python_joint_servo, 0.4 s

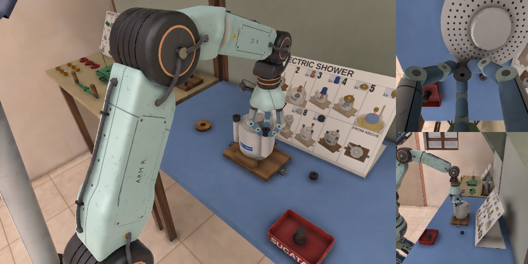R joints 4 15 88 1 66 35, 489 -31 170, 0 0 -100, 77 -63 0, 19, tips 0 -17 146, 16 8 146, -15 8 146. Torso joints 184. Camera -94 -310 658, 58 55 -60, 62 -77 -11
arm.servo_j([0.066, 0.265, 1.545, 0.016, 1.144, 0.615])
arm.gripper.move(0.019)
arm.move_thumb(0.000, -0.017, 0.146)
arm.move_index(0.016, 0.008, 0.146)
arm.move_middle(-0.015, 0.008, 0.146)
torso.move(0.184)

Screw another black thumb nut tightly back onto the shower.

arm.servo_j([0.070, 0.270, 1.537, 0.019, 1.149, 1.491])
arm.gripper.move(0.004)
arm.move_thumb(0.000, 0.004, 0.135)
arm.move_index(-0.012, -0.004, 0.129)
arm.move_middle(0.008, -0.006, 0.130)
